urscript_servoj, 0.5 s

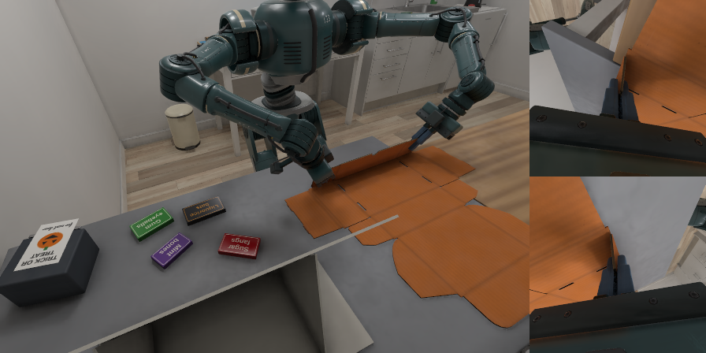R joints 91 45 -108 88 126 -65 126, 462 -154 40, -22 51 -84, -96 3 27, 2. L joints 94 46 -113 87 130 -65 123, 462 170 41, -22 -51 -83, 96 4 -28, 2. Torso joints 378. Base. Camera 903 -503 489, -72 30 -63, 42 91 -5
servoj([1.5893, 0.7925, -1.8822, 1.5333, 2.2037, -1.1420, 2.1905]) # right
rq_move(250) # right
servoj([1.6458, 0.8106, -1.9662, 1.5257, 2.2669, -1.1343, 2.1428]) # left
rq_move(250) # left
set_torso([0.378])
set_base([0.000, 0.000, 0.0000])

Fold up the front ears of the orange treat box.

servoj([1.6459, 0.8487, -1.8990, 1.7737, 1.8447, -0.9903, 1.9883]) # right
rq_move(254) # right
servoj([1.7108, 0.8590, -1.9844, 1.7464, 1.9385, -0.9882, 1.9265]) # left
rq_move(255) # left
set_torso([0.382])
set_base([0.000, 0.000, 0.0004])
